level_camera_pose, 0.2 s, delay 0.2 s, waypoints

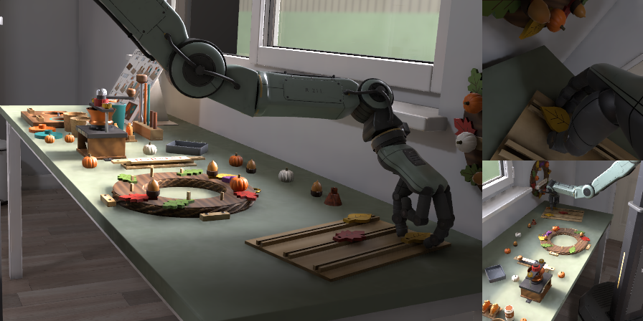R 346 354 1144, 0 100 0, 64 0 -77, 46, tips 19 23 148, 31 89 150, 8 89 150, -13 48 79. Base. Camera 380, 1 20 98, 100 -5 0
R586588536500600500564500423046t500500500i500500500m500500500r500500500 B500500500

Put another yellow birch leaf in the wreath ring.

R586588536500600500564500423023t500509500i499495500m500495499r500500499
